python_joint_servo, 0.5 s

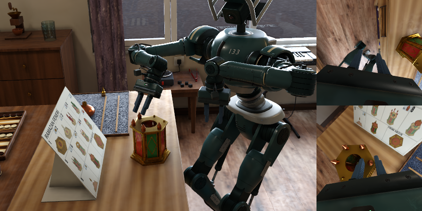R joints 80 37 -78 117 -129 79 -119, 508 -67 183, 61 21 -77, 33 -94 1, 30. L joints 113 55 -101 129 -75 88 -71, 338 192 197, 0 0 -100, 60 -80 0, 40. Torso joints 343. Base. Camera 1232 1194 880, -49 -76 -42, -83 56 -3
right.servo_j([1.399, 0.640, -1.362, 2.046, -2.252, 1.377, -2.083])
right.gripper.move(0.030)
left.servo_j([1.964, 0.962, -1.754, 2.254, -1.308, 1.542, -1.232])
left.gripper.move(0.040)
torso.move(0.343)
base.move(0.000, 0.000, 0.000)

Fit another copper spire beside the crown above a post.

right.servo_j([1.475, 0.774, -1.241, 2.009, -2.009, 1.470, -2.077])
right.gripper.move(0.033)
